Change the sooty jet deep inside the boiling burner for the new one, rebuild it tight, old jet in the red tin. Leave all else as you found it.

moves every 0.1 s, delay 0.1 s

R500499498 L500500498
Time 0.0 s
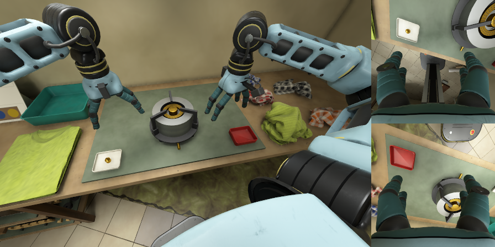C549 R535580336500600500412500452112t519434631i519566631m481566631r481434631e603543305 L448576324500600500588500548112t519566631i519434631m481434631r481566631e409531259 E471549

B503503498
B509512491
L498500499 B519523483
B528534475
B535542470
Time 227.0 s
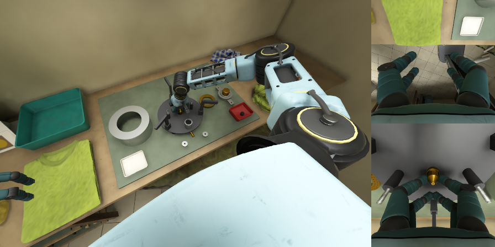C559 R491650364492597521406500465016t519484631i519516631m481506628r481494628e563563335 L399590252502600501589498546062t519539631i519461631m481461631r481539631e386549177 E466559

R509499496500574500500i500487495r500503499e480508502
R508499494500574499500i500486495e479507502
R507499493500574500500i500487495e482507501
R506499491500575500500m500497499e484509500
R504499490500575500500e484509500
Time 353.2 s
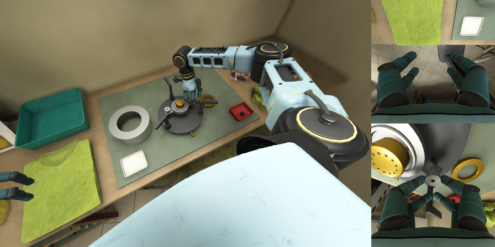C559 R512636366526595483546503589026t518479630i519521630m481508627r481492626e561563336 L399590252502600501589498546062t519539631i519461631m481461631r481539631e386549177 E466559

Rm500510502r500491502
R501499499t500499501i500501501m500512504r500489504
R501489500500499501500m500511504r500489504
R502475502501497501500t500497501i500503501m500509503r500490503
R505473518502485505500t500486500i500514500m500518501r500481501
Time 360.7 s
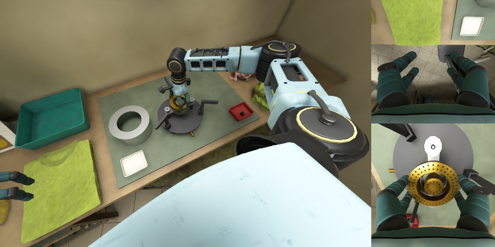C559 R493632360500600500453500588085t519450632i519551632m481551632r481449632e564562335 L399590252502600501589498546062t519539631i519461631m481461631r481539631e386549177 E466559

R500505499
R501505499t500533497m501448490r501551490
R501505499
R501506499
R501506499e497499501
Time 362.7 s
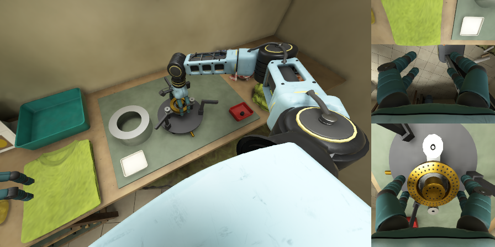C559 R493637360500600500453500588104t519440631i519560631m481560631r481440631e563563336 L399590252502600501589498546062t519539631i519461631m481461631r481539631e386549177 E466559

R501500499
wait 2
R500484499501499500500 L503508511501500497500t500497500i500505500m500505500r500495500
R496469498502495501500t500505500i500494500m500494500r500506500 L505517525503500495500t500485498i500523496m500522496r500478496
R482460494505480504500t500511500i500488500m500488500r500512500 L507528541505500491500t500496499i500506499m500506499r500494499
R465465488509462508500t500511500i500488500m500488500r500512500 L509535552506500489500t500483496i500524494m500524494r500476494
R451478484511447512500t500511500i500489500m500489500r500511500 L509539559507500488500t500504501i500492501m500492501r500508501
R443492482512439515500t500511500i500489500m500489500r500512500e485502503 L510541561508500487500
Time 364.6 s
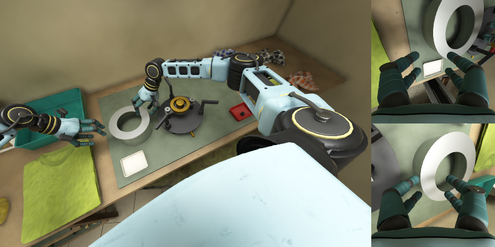C559 R450634347459588478422453459050t519467631i519533631m481533631r481467631e545570335 L409628312542589521578454542051t519534631i519466631m481466631r481534631e386565225 E466559

L507511535
L506510531501500501500
L504507520
L503503510
hold
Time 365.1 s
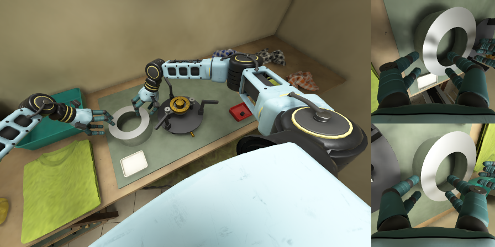C559 R450634347458588479422453459051t519466631i519534631m481534631r481466631e545570335 L411634326542588521578453541051t519534631i519466631m481466631r481534631e394569239 E466559

hold
hold
hold
R500506499 L501506500
R499512498 L503513500
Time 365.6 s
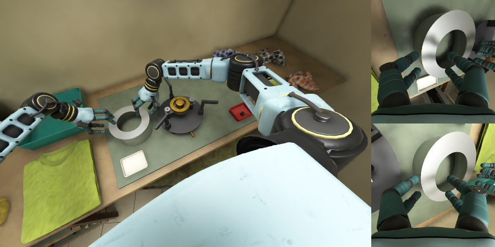C559 R450634347458588479422453459051t519466631i519534631m481534631r481466631e545570335 L412634327542588522578453541051t519534631i519466631m481466631r481534631e394569240 E466559

R498518497 L504518500
R498518497 L504519500
R495514496500500500500 L506514501
R493508495 L508509503
R491503494 L511503504
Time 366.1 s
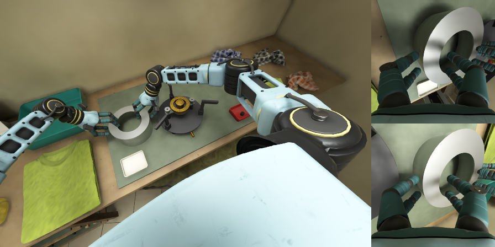C559 R449641346458588478422453459051t519466631i519534631m481534631r481466631e543573334 L413641328542588522578453541051t519534631i519466631m481466631r481534631e396572241 E466559

R490500493 L511501504
L509499503
R494500496r500502500
Rt500505500i500494500m500494500r500508500 Li500504501m500505501
Rt500508499i500491499m500491499r500512499 Li500506501
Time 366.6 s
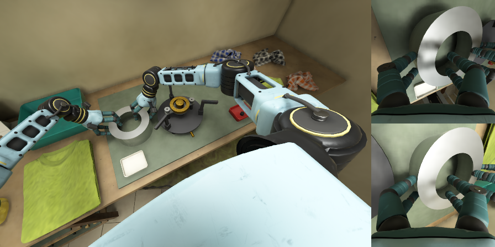C559 R446641345459589479421454459055t519462631i519534631m481534631r481462631e540574334 L415641330541589522578454541056t519534631i519461631m481461631r481534631e397572243 E466559

Lm500508501
Rr500511499 Li500508500m500509500
R496493496 L504495500i500509500m500510500
R496481496 L504483500i500510500m500511500
R496464496e504485505 L504465500i500511499m500512499
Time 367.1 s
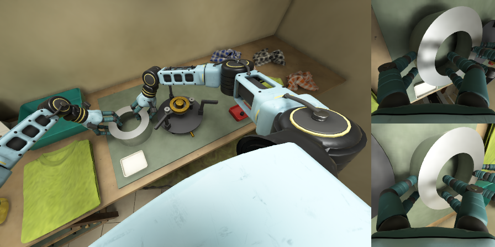C559 R446641345459589479421454459045t519464631i519525630m481525630r481463631e540574334 L415640329540589522579454541057t519534631i519461631m481460631r481534631e397572243 E466559

R497447496e504477507 L504447500i500512499m500514499
R500436497t500505500i500502500m500502500r500508500e504472508 L508436501i500514499m500515499
R504431501t500504500i500503500m500503500r500506500 L512431504i500514499m500516499e495468503
R512434508t500504500i500504501m500504501r500505500 L520434511i500515498m500517498
R522441517r500507500 L529441520i500515498m500517498
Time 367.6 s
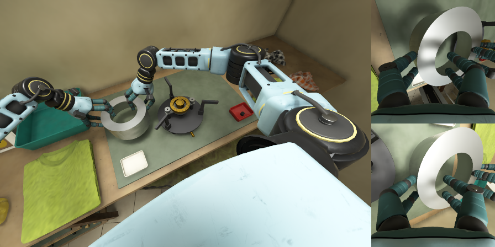C559 R448619346459589479421454459049t519461631i519527630m481527630r481461631e544565337 L416619330540589522579454541055t519534631i519462632m481462632r481534631e394563241 E466559

R533453525t500509500i500497500m500497500r500512499 L540452528i500515498m500517498
R543465532 L550464535m500516498
R549474533r500513499 L557474537
R554480532 L562479535i500513498m500516497
R557483526e535491495 L565482530
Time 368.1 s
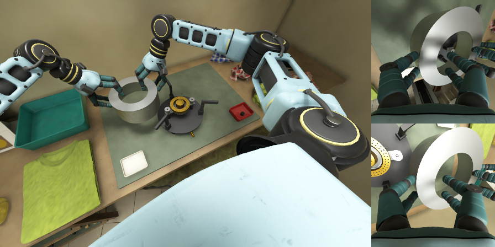C559 R464602358459589479421454459048t519461631i519525630m481525630r481461631e554558337 L432602342541589521579454542052t519534631i519465631m481465631r481534631e402554252 E466559

R559483520 L568483524
R561483513 L570483517
R562483506 L572483510
R563488501 L572488504
R562497498 L572496501
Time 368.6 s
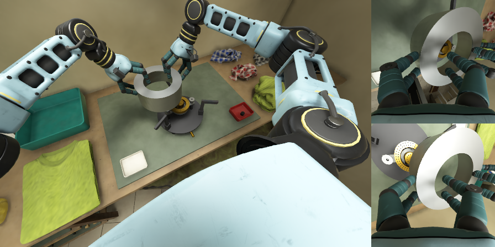C559 R490596367459589479421454459048t519461631i519525630m481525630r481460631e572555333 L458596351540589521579454542051t519534631i519466631m481466631r481534631e417550263 E466559

R552513497 L561513500
R534535496 L544534500
R517551496 L526551500
R504558496 L513558499m500516498
R498552496 L507553499
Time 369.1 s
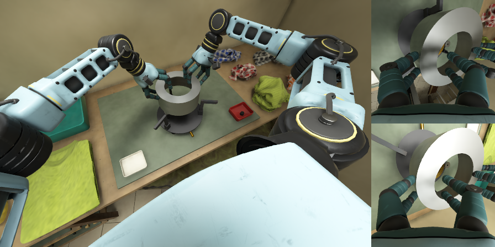C559 R507607368459589479421454459048t519461631i519525630m481525630r481460631e585556326 L475607352540589521579454541051t519534631i519466631m481466631r481534631e426553268 E466559

R496541495 L506541498i500511499
R496527494e495504503 L506526498
L506513497
hold
hold
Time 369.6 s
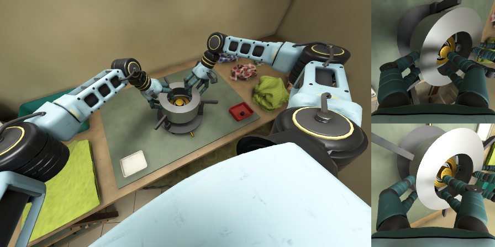C559 R508621367459589479421454459048t519461631i519525630m481525630r481460631e585559326 L476621352540589521579454541052t519534631i519466631m481465631r481534631e429562267 E466559

hold
Lm500517498
hold
R496499495
R495499494 L505499497
R495501494 L505501497m500517497
R495503495 L505503498
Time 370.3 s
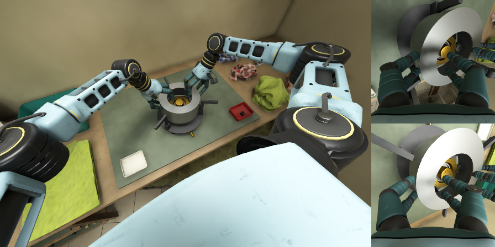C559 R508622367459589479421454459048t519461631i519525630m481525630r481460631e585558326 L476621351540589522579454541052t519534631i519466631m481465631r481534631e428562267 E466559

R495505495 L505504499
R496506496 L505505499m500518497
R496506495 L505505499
R495506495 L505506499
R495505495 L505506498
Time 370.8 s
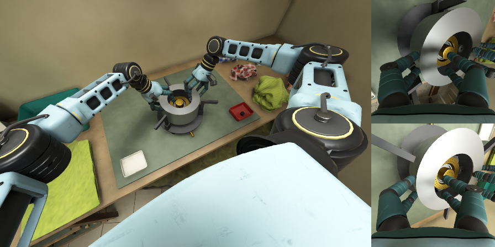C559 R508624367459589479421454459048t519461631i519525630m481525630r481460631e584559326 L476624351540589522579454541051t519534631i519466631m481466631r481534631e429563267 E466559

R495505496 L505506498
R495506496 L506505498
R495506496 L505505499
R495506496 L505505499
R495505496 L505505499
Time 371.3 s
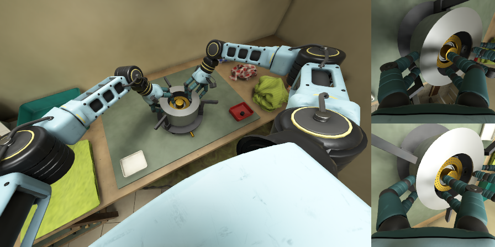C559 R508627367459589479421454459048t519460631i519525630m481525630r481460631e584560326 L476627351540589521579454541051t519534631i519466631m481466631r481534631e430565267 E466559

R495505495 L505505499
R494505495 L504506498m500518497
R494506495 L504506498i500510499
R494506495 L505506498
R495506495 L505505499
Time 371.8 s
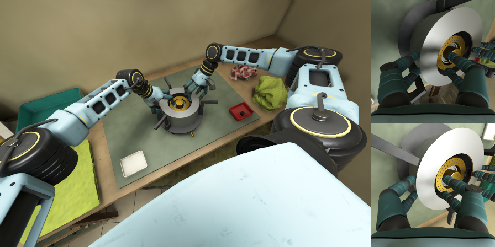C559 R508630367459589479421454459048t519460631i519525630m481525630r481460631e583561326 L476630351540589522579454541051t519534631i519466631m481466631r481534631e430566267 E466559

R495505496 L505505499
hold
R495501496
hold
Rr501512499 Lm500519497
Rr501512499
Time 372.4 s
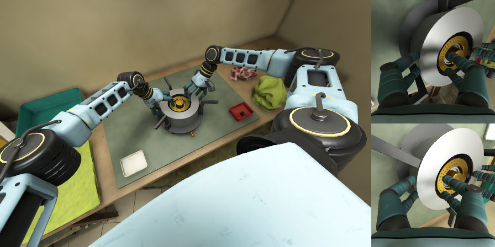C559 R508632367459589479421454459047t519462631i519525630m481525630r481461631e583562327 L476632351540589522579454541052t519534631i519466631m481466631r481534631e432567267 E466559

Rr501512499
R499500498t500504500r500506500 L503498497t500505500i500505499m500513498r500505500
R506500501t500499500r500499500 L496498494i500504499
R509492503t500497500i500502500m500502500r500497500 L490491491i500503499m500512498
R508478502t500495500i500505500m500505500r500495500 L486478491t500502500i500501500m500509499
R495467506501500497500t500501500i500497501m500496501r500501501 L482463486i500495500m500502499
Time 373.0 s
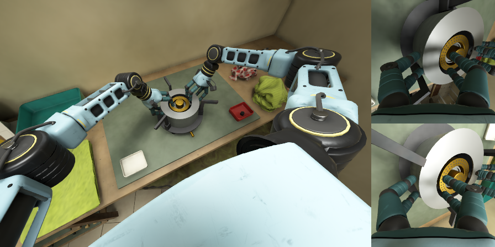C559 R510631368459588479422453459049t519460631i519526630m481526630r481460631e583562326 L474631350541588522578453541054t519538631i519469630m481474630r481538631e428567266 E466559

R477464513504500492500t500501500i500497501m500497501r500501501 L476452479499500501500i500493501m500490501
R459472523507500485500t499500500r500501500 L469451468498500502500m500487501
R446486531510500481500t500501500i500499500m500499500r500501500 L462459458497500504500i500496500m500488501e451469474
R439497534512500478500t500514498i500482494m500482494r500520497 L458469449496500505500e451473468
R437503536513500477500t500505500i500497500m500497500r500505500 L457477443496501506500
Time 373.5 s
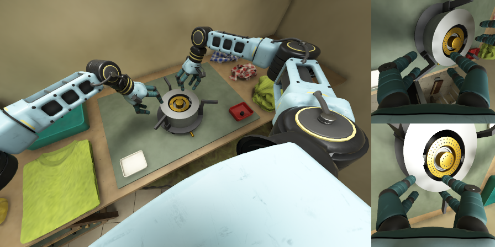C559 R497621377473595485416470456046t518461631i519523631m481523631r481461631e572560332 L463614339538590521579456542061t519539631i519462631m481464631r481538631e411558260 E466559

R443503532512500479500t500512500r500512500 L457481440495501507500
R454502525511500483500i500502501m500502501r500506500 L458483439495501508500
R469501516508500488500t500515497i500481493m500481493r500523494 L458484439495500508500
R484500508t500504500i500502500m500502500r500504500 L458484439495500508500
R494499502503501497500t500502500i500501500m500501500r500503500 L458484440495500507500
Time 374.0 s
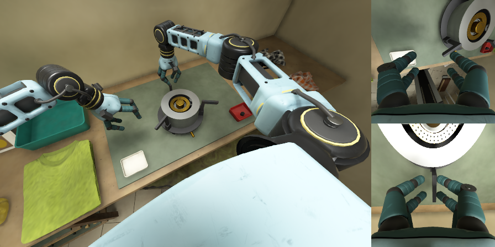C559 R479623388498600498412497453015t518479630i519510628m481510628r481482629e537560336 L446607315529594517583467544062t519539631i519461631m481462631r481539631e393549241 E466559

Rt500500501i500511503m500511503r500496502 L458484440494501507500
Rt500501501 L457485441494501508500e482490448
R501500499 L457485441494501508500e485489444
Rr500499501 L457485441495500508500
L457484440495500508500
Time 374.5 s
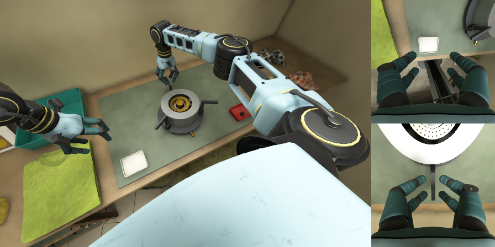C559 R477623389500600500411500454024t518479631i519520631m481520631r481480630e532559336 L427600291519598511587478545062t519539631i519461631m481461631r481539631e383544218 E466559

L457484440495500508500
L457484440494500508500
L458484441494500507500
L458485442494500507500
L463487448495500507500
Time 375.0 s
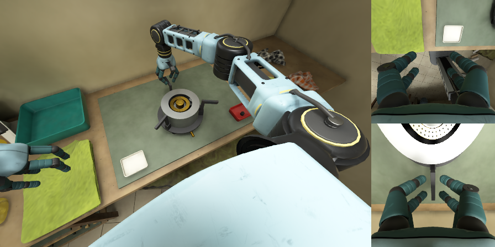C559 R478623389500600500411500454024t518480631i519520631m481520631r481479631e532559336 L409593266509599506588490546062t519539631i519461631m481461631r481539631e382545193 E466559

L470489457496500506500
L480492471
L490495484
L496498494498500501500
hold
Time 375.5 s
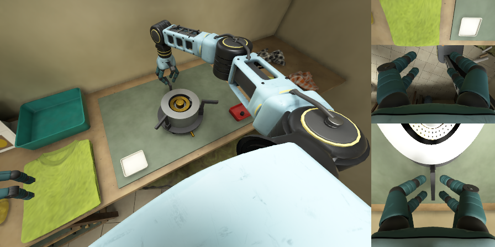C559 R478623390500600500411500454024t518480631i519520631m481520631r481479631e532559336 L399590253503600502588496547062t519539631i519461631m481461631r481539631e386548177 E466559

L501500499499500501500
hold
hold
L501499499
hold
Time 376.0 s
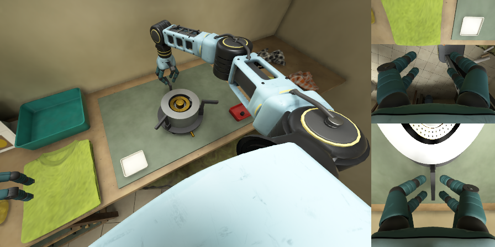C559 R477623390500600500411500454024t518480631i519520631m481520631r481479631e532559336 L399590252502600501588498547062t519539631i519461631m481461631r481539631e386548177 E466559

hold
L501499500
L501499500
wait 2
R502505498
R502511498
R502516498
R501517499
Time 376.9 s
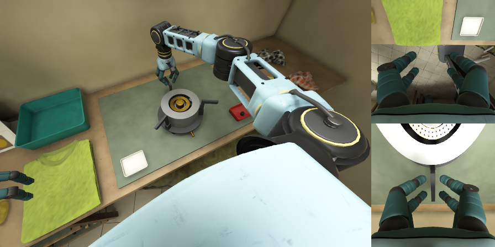C559 R478624389500600500411500454024t518480631i519520631m481520631r481479631e532560336 L399590252502600501588498547062t519539631i519461631m481461631r481539631e386548177 E466559

R501513499
R501508499
hold
hold
hold
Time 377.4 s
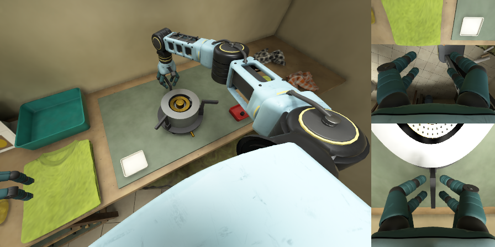C559 R478630389500600500411500454024t518480631i519520631m481520631r481479631e531563335 L399590252502600501588498547062t519539631i519461631m481461631r481539631e386548177 E466559

Rt500505500i500496501m500496501r500505500
hold
Rt500505500i500496500m500495500r500505500
Rt500505500i500494500m500494500r500505500
Rt500505500i500494500m500494500r500505500
Rt500506500i500495500m500494500r500505500
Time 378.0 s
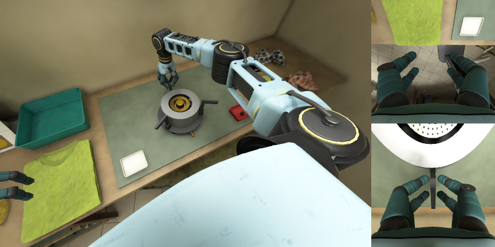C559 R478630389500600500411500454014t518486631i519516631m481515631r481485631e531563335 L399590252502600501588498547062t519539631i519461631m481461631r481539631e386548177 E466559

Rt500506500i500494500m500494500r500505500
Rt500502499i500498499m500498499r500502499
Rt500512494i500481491m500481491r500518491
Rt500522487i500466478m500466478r500533479 L501500500
Rt500529480i500458466m500459466r500541467
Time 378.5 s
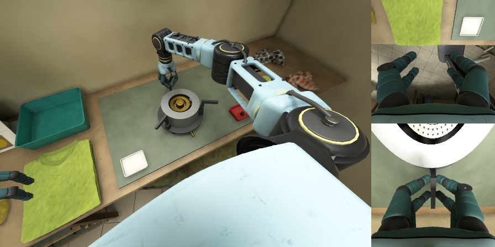C559 R478630389500600500411500454005t518490631i519511631m481511632r481489631e531563336 L399590253502600501588498547062t519539631i519461631m481461631r481539631e386548177 E466559

Rt500528481i500459467r500540469
Rm500460467r500539469
Rt500527482
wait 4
R501498498
hold
hold
hold
R502487499
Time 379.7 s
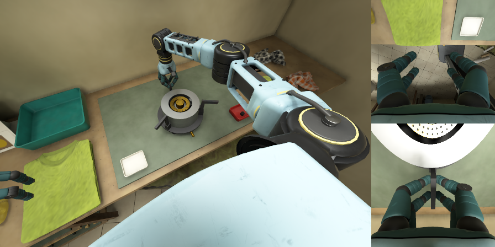C559 R478630389500600500411500454003t518491630i519510631m481510631r481490630e532563335 L399590253502600501588498547062t519539631i519461631m481461631r481539631e386548177 E466559

R502476499e502487502
R502467498
R502464498500501500500
R503466498501510500500
R505472498501523500500
